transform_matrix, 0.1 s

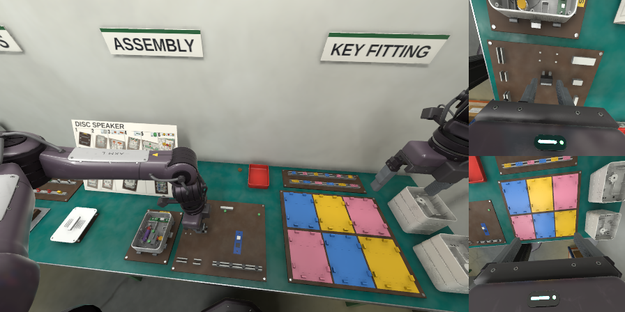R 413 -357 305, 0 0 -100, 0 -100 0, 110. L 384 153 54, 0 -1 -100, 100 1 0, 38. Base. Camera 136 8 648, 70 8 -71, 11 -99 0
right matrix: 1.000 -0.001 -0.002 0.413 -0.001 -1.000 0.001 -0.357 -0.002 -0.001 -1.000 0.305; gripper: 0.110
left matrix: -0.012 1.000 0.000 0.384 1.000 0.012 -0.010 0.153 -0.010 0.000 -1.000 0.054; gripper: 0.038
base: 0.000 0.000 0.000

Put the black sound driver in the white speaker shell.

right matrix: 1.000 -0.001 -0.003 0.413 -0.001 -1.000 0.000 -0.357 -0.003 0.000 -1.000 0.305
left matrix: -0.012 1.000 0.000 0.383 1.000 0.012 -0.010 0.153 -0.010 0.000 -1.000 0.045
